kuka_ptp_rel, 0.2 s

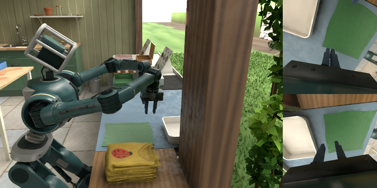R joints 104 16 -90 64 -71 96 -47, 538 -53 961, -6 13 -99, -99 -13 4, 32. L joints 108 23 -94 77 108 -93 -28, 522 88 961, 1 -8 -100, -99 -13 0, 4. Torso joints 264. Base. Camera 403 -1181 1454, 7 94 -33, 100 -8 -1

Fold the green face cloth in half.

R: PTP_REL {A1 0.68, A2 5.46, A3 0.15, A4 11.67, A5 0.05, A6 -1.22, A7 6.97}
R: GRIP(26.0)
L: PTP_REL {A1 0.53, A2 4.11, A3 0.69, A4 9.02, A5 -0.17, A6 0.57, A7 4.39}
L: GRIP(26.0)
SET_base({forward 0.0, left -0.3, turn_left 0.00})
